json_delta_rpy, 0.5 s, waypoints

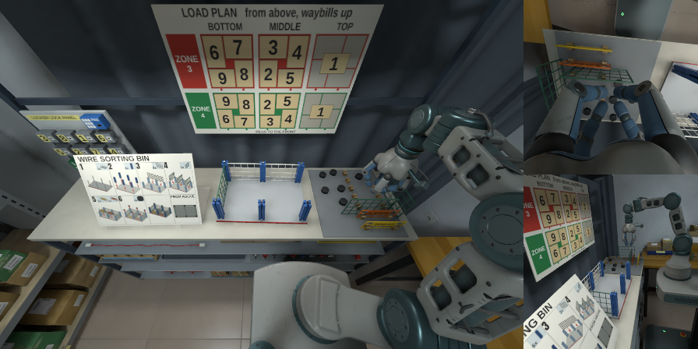R 393 -228 1062, 2 0 -100, 62 78 1, 21, tips 0 -20 157, 20 0 157, 0 21 157, -20 0 157. Base. Camera 18 164 1552, 65 2 -76, 2 -100 0

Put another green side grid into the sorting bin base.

{"arm": {"position": {"x": -4.9, "y": -33.8, "z": 0.8}, "rotation": {"roll": 0.1, "pitch": 1.1, "yaw": -4.9}, "thumb": {"thumb_x": 0.0, "thumb_y": 0.5, "thumb_z": -0.2}, "index": {"index_x": 0.3, "index_y": 0.0, "index_z": 0.1}, "middle": {"middle_x": 0.0, "middle_y": 0.1, "middle_z": -0.3}, "ring": {"ring_x": -0.3, "ring_y": 0.0, "ring_z": 0.1}}}
